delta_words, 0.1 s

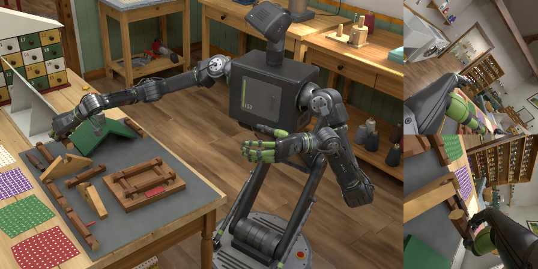R -547 950 1467, -37 78 51, -81 -1 -58, 20, tips 15 28 124, 24 63 126, 6 63 125, -10 40 58, -21 40 53. L 150 686 1065, -91 -3 42, 42 4 91, 96, tips 15 12 123, 21 -106 124, 4 -106 125, -13 -107 122, -28 -104 102. Base. Camera 1049, 0 54 84, 100 0 0

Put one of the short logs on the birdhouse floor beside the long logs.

R right 12 up 43 near 17 tipaway 0 close 15t503527491i498485495m499487495r500501498l500501498 L right 0 tipaway 0 B500500500
